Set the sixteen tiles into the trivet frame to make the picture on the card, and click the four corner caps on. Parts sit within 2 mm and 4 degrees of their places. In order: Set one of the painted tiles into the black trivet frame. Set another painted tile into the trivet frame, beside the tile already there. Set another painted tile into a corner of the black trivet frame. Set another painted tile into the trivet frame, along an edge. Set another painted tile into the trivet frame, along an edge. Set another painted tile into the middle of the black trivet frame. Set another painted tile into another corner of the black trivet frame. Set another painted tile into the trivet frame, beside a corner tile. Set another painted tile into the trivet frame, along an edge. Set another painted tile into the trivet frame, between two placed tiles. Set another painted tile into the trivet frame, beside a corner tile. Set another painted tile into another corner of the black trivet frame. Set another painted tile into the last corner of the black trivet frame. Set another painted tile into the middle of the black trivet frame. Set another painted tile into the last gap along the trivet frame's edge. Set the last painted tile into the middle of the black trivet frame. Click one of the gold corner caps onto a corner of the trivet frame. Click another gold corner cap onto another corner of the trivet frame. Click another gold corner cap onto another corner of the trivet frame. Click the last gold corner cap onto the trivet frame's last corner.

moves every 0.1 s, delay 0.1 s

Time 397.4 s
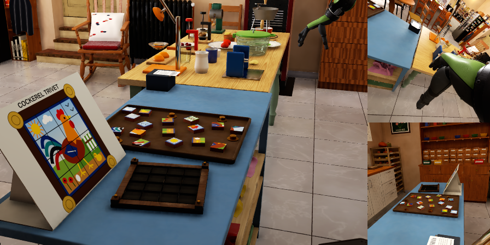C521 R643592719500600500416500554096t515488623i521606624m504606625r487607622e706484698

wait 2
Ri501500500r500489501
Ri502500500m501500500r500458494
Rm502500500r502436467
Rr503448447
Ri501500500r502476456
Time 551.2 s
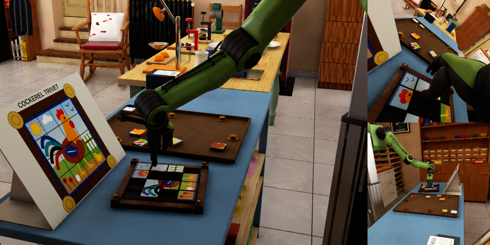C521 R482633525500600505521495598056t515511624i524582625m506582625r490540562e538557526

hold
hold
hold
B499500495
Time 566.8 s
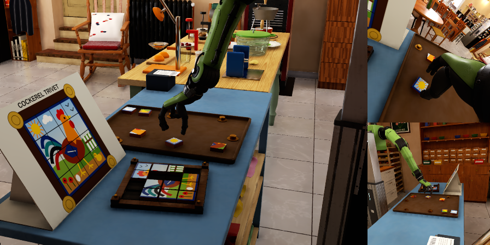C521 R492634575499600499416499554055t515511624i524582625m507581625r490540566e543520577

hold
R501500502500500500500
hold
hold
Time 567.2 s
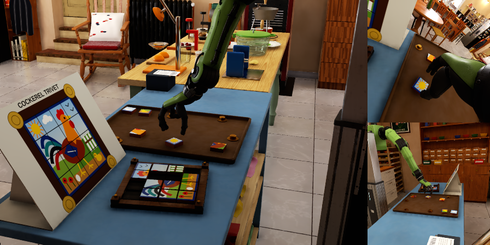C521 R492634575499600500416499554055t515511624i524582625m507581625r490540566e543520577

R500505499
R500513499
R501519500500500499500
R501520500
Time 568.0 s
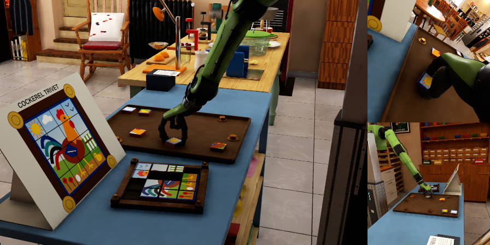C521 R492644574500600500416500554055t515511624i524582625m507581625r490540566e549532574

hold
Rt500502500i500498500m500499500
Rt500505500i500495500m500495500
hold
Rt500505500i500495500m500495500
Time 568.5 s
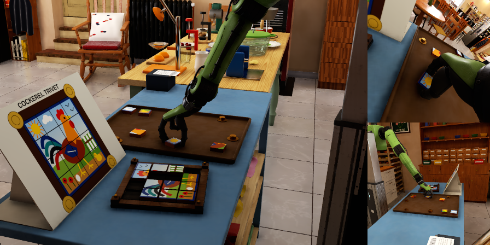C521 R492644574500600500416500554052t515513624i524580625m507580625r490540566e549533573

Rt500504500i500495500m500495500
Rt500504500i500495500m500495500
Rt500499500i500501500m500495500
Ri500501500m500495500
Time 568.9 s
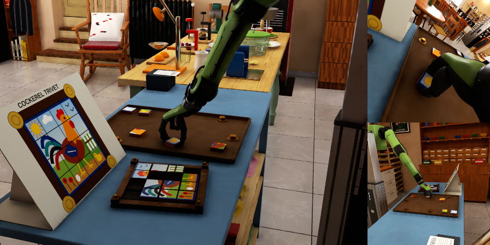C521 R492644574500600500416500554043t515517625i524575625m507574625r490540566e549533573

Rt500505500i500498500m499499500
Rt501511498i500495499m499499499r500500498
Rt501515498i499493499m500497499r500500497
Rt501513498m500496498
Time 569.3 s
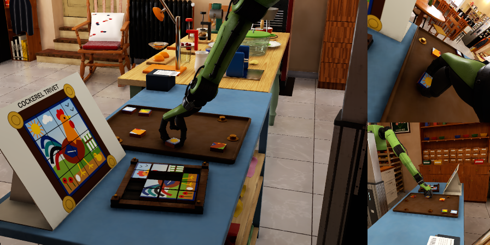C521 R492644574500600500416500554041t515518624i524575625m506573625r490540565e549533573

Ri499492499m500494498r500500497
Rr500500497
R501499500
R501485500i499493499r500500497
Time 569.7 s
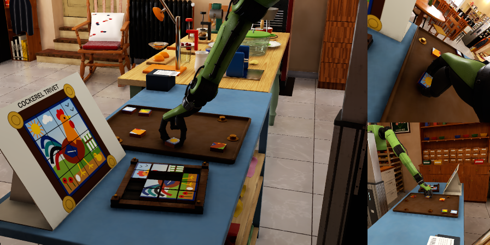C521 R492644574500600500416500554040t515518624i524575625m506572625r490540561e549533573

R500465500500500502500
R494465491501501504500
R487481478503503506500r500501498
R478491465505506509500
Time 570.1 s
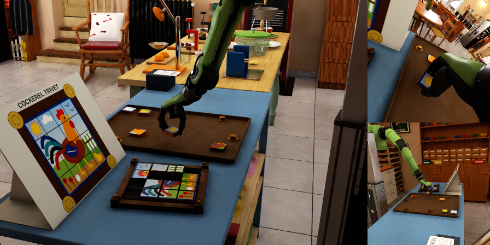C521 R490633572496600501416496555040t515518624i523575625m506572625r490540559e543521577

R473490455506509511500
R474487449505512511500t500512498r500501498
R478484446504515510500
R480484443502519509500
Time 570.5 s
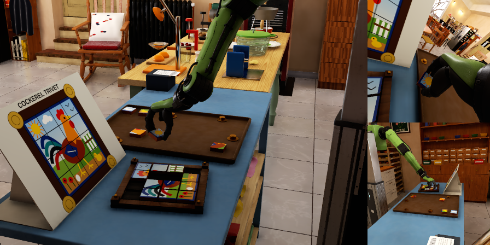C521 R480629556483598509425481563040t515518624i523575625m506572625r490541557e541530570

R482484441499521507500
R484486440497522504500
R484487441496523501500
R485488441494523499500
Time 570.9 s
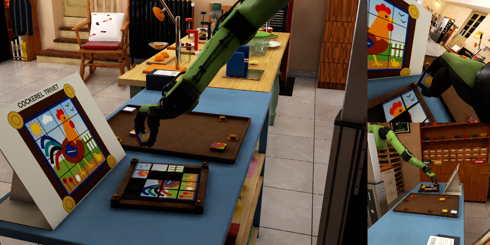C521 R471622529478596515453476585040t514518624i523574625m506572625r490542556e538546552

R486488441493522497500
R489490441492521495500
R492491441492520492500
R497492446493517491500
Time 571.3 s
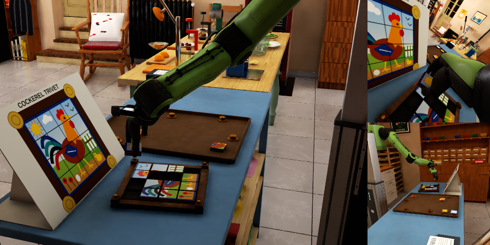C521 R466618504488599511482487598040t514518624i523574625m506572625r490542556e532554524

R502493455494512492500
R503495472496507495500
R502497489
hold
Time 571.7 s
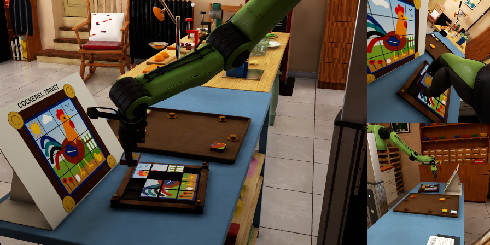C521 R467616488500600505497495600040t514518624i523574625m506572625r490542556e527550502

R500500500
hold
hold
hold
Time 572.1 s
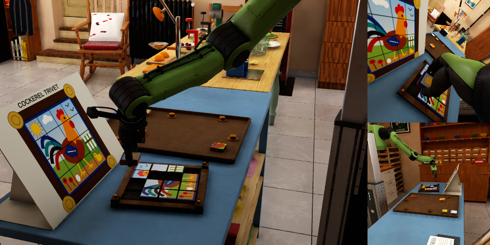C521 R467616488499600504497496600040t514518624i523574625m506572625r490542556e526550501

hold
R500500500
hold
hold
hold
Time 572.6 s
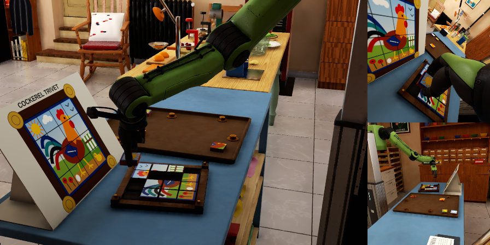C521 R467616487499600504497496600040t514518624i523574625m506572625r490542556e526550501

Rt502512498r500501500 B500500497
B500500493
B500500492
hold
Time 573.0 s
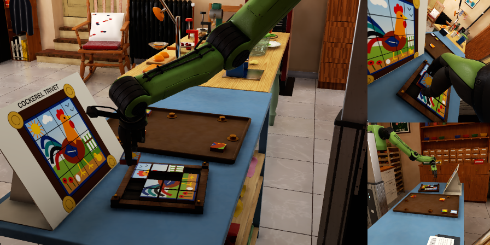C521 R466616489499600504498496600040t515518624i523574625m506572625r490543556e526550502

hold
hold
hold
R500503500e500504500
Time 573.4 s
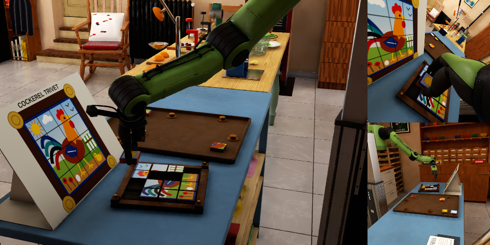C521 R466616490499600504498496600040t515518624i523574625m506572625r490543556e526550503

R500511500e500511500
R500519500e500519500
R500525500e500522499
R500527499e500523498
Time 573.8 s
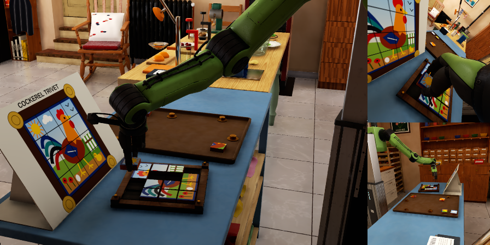C521 R466620490499600504498496600040t515518624i523574625m506572625r490543556e526554503

R500526499e500522498
R500522499e500523500
R500515500e500521502
R500506500e500512502
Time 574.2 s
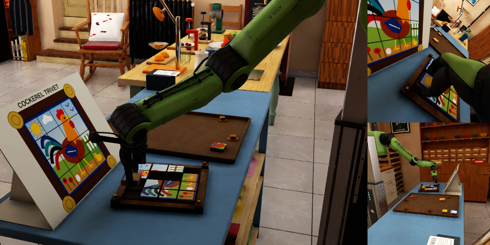C521 R466632490500600504498496600040t515518624i523574625m506572625r490543556e527564502

hold
hold
hold
hold
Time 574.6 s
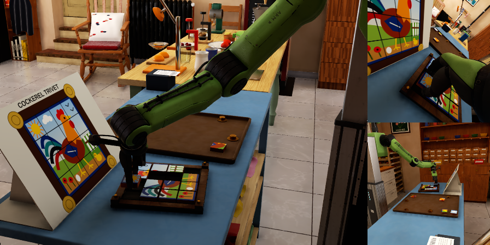C521 R466633490499600504498496600040t515518624i523574625m506572625r490543556e526567503

R501505500
R501509500499500501500
R501512500498500501500
R501514500
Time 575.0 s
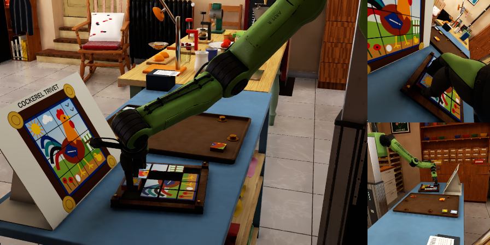C521 R467635490499600503498497600040t515518624i523574625m506572625r490543556e527568502

R500513500498500500500
R500512500
R500509500
R501506500499500500500
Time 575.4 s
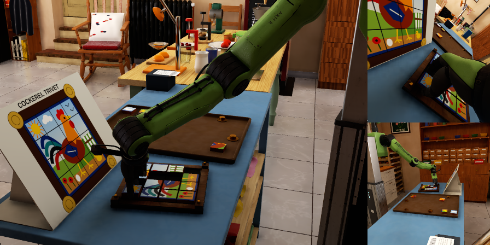C521 R467641490499600501498499600040t515518624i523574625m506572625r490543556e527568501

R500502500
hold
hold
R501502500t500506499i500497499m500497499
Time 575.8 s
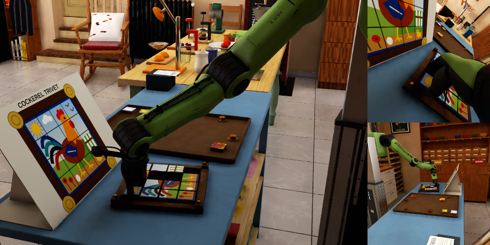C521 R467642490499600500498500600040t515518624i523574625m506572625r490543556e527567500

Rt501500500i500499500m500499500
Rt500498500i500501500m500501500
Rt500497500i500502500m500502500
R501501500t500495500i500504500m500504500
